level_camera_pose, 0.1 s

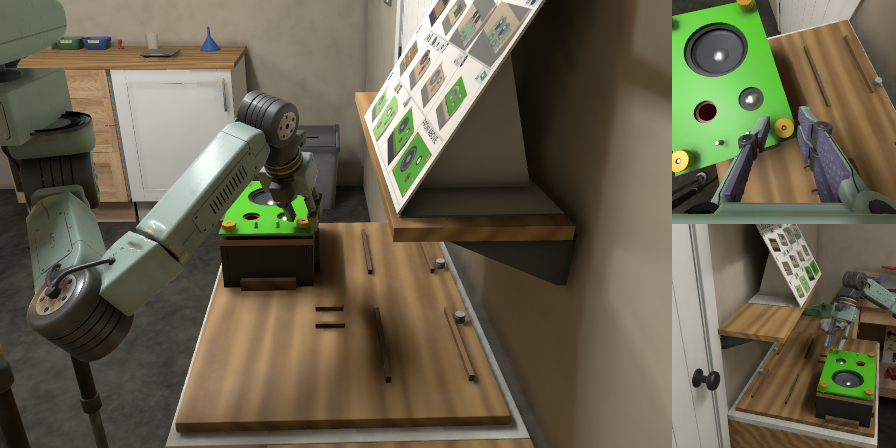R -60 426 921, 16 85 50, 96 -2 -27, 36. Base. Camera 590, 0 44 90, 100 0 0
R485606480516585550596498473036 B500500500

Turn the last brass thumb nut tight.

R485607481499592539600498505036
